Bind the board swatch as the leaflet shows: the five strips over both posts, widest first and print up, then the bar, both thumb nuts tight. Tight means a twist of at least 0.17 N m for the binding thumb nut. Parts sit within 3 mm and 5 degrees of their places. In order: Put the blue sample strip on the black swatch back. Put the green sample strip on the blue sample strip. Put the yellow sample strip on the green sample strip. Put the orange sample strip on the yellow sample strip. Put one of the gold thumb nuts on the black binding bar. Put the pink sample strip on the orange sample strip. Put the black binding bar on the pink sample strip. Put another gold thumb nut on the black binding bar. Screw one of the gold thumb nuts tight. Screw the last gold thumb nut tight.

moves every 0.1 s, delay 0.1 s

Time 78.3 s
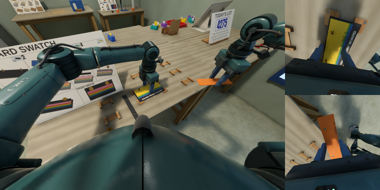C551 R583579335500600500508500400041e624521271 L505601345501600500551500414058e437542315 E500552

hold
R489501502500499500500 L499488500
R477503505500498500500 L496476498500500501500
R466504508500496500500 L484470494
R459505510500495500500 L472470488
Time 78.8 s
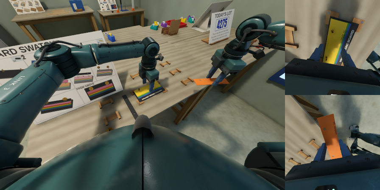C551 R578579336500600500509500400041e622520274 L504596345500600500551500414058e436540315 E500552

R452505512500493500500 L459475483e457486493
R449505512500492500500 L452482480e450488488
R448506512501491500500e469494532 L449488479
R448506512501490500500e466494531 L448490478
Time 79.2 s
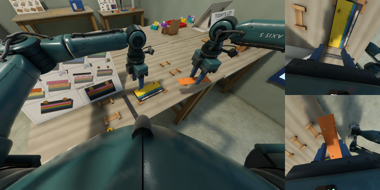C551 R559581340500600499519499402041e612518287 L489586338500600500551500414058e419534312 E500552

R449506512500490501500e463495530 L448491478
R449506512500490501500e462500528 L448492478
R449505513501490500500 L448491478
R449506512501490500500 L448491478
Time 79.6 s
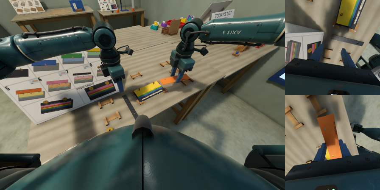C551 R537584345500600500533500406041e596516300 L466582329500600501551500414058e397532301 E500552

R449506512500491500500 L449491479
R451506512500492500500 L449491478
R455507511501493500500 L449491478
R461509509501495500500 L448491478
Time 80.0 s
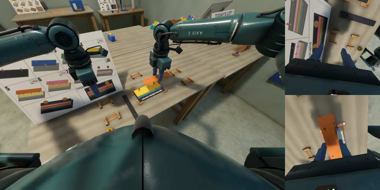C551 R514587350500600499546499411041e576519310 L444577319500600501551500414058e379532284 E500552

R469511507501496501500 L448490479
R477512506500497501500 L449491479
R487512504 L451491479
R494511501 L452491480
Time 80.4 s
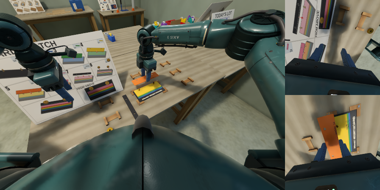C551 R500591354500600500551500414041e563523313 L422574310500600500551500414058e367533261 E500552

R499507500501500500500 L459492483
L465494485
L473495489
L479496492
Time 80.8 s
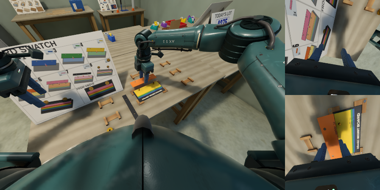C551 R499595354500600500552500414041e561525314 L404570302500600500551500414058e363535242 E500552

L489498496
L496500498
hold
hold
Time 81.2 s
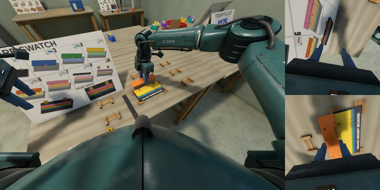C551 R499595354500600500552500414041e561525314 L398569300500600500551500414058e363535237 E500552

hold
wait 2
R505500492496500498500
R510501484493500496500
R512501480492500495500e504497499
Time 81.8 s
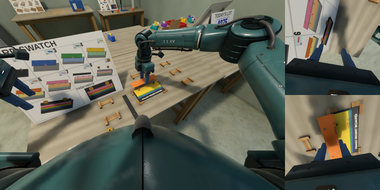C551 R500595352502600497552496414041e561525314 L398569300500600500551500414058e363535237 E500552

R511502482493500496500e504496499
R507503487
R504504492
R502505497
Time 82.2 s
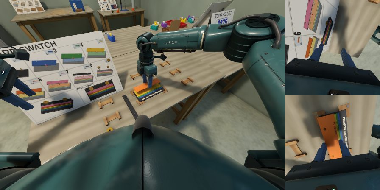C551 R504596345506599489551487415041e563524314 L398569300500600500551500414058e363535237 E500552

R501506499
R500506501
R499506501
R499506501500500499500
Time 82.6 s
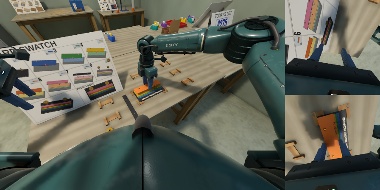C551 R505598345506599489551487415041e564525314 L398569300500600500551500414058e363535237 E500552

R500506501
R500504501500500500500
hold
hold
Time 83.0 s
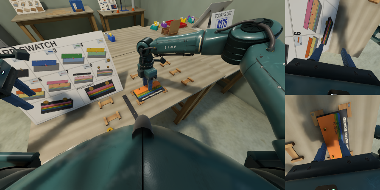C551 R504600345507599489551487415041e563526314 L398569300500600500551500414058e363535237 E500552

hold
R499501501504500503500
R499503501508500505500
R500503501509500505500
R500503500506500503511 L500500501
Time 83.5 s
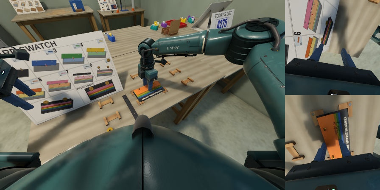C551 R504601345503600494551493415041e566526314 L398569300500600500551500414058e363535237 E500552

R500502500503500502500
hold
hold
hold
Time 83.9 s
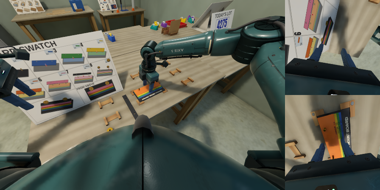C551 R505601345500600500551500414052e570525313 L398569300500600500551500414058e363535237 E500552

hold
R500490499 L505502495500487500500
R500480497500499500500 L510504491500473500492
R502472491500493500500 L511504490500467500500
R504470483500485500490 L510504491500466500500
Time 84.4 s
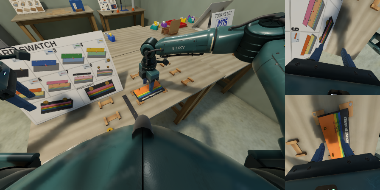C551 R504597344500600500552500415052e570523312 L400570298500600500567500425055e363535236 E500552

R505473476500477500500 L509504492500466500500
R506478471499471500500 L508503492500466500500e499503498
R506484470499469499500e514489493 L507503493500467500500e500504498
R506487470500468500500e513490493 L508503493500467500500
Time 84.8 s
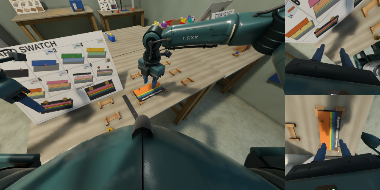C551 R507586335500600500576500435042e577517309 L404571294500600500595500467050e363535235 E500552

R506488469500467500500 L509503493500466500500
R506490469499468500500 L509504491500466500500
R506490470499472500500 L510504491500467500500
R506490471500476500500 L510504491500471500500
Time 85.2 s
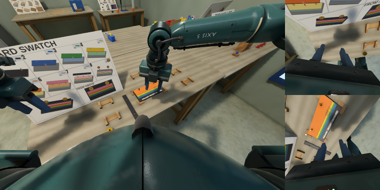C551 R509580321500600501598500478042e583514306 L408573291500600500599500516050e363536234 E500552

R505491476500482500500 L507502494500482500500
R504494481499488499500
R502497489499494499500
hold
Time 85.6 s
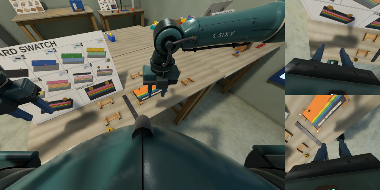C551 R512577311500600500600500507042e586512304 L411574289500600500590500544050e363536233 E500552

hold
R500500500500500500500
hold
B495502496
B488504489
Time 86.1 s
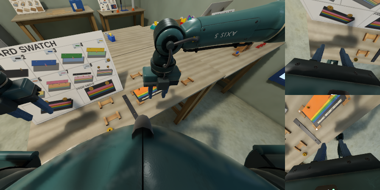C551 R512577310500600500600500508042e586512304 L411574289500600500590500543050e363536233 E500552

R499500499 B479507481
B471511474
B463514467
B456517460
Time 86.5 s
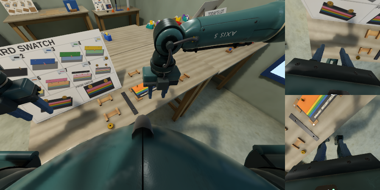C552 R512577310500600500600500508042e586512304 L410574288500600500590500543050e363536233 E500552

B450519454
L500500499 B446522450
B442523447
B438525443
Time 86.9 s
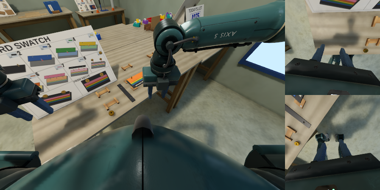C551 R512577310500600500600500508042e586512304 L411574289500600500590500543050e363536233 E500552

B435526440
B434527439
B436526441
B437525442
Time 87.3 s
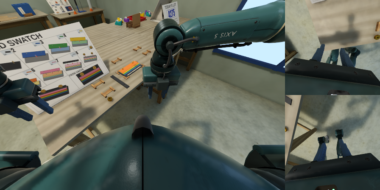C551 R512577310500600500600500508042e586512305 L411574289500600500590500543050e363536233 E500552

R500500501 B439524444
B442523447
B447521451
B454519456
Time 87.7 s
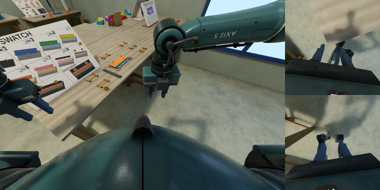C551 R512577310500600500600500508042e586512305 L411574289500600500590500543050e363536233 E500552

B460516462
B466512470
B473509476
B481507483
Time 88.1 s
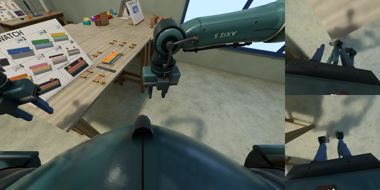C551 R512577310500600500600500508042e586512304 L411574289500600500590500543050e363536233 E500552

B491504491
hold
hold
hold
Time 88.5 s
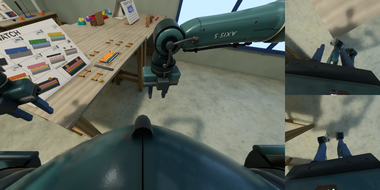C551 R512577310500600500600500508042e586512304 L411574289500600500590500543050e363536233 E500552

hold
hold
hold
hold
hold
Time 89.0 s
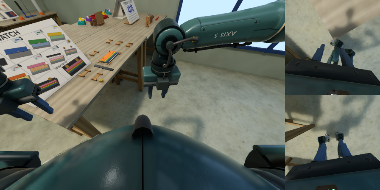C551 R512577310500600500600500508042e586512304 L411574289500600500590500543050e363536233 E500552

B500502499
B499504498
B498505498
B498506498
B498508497
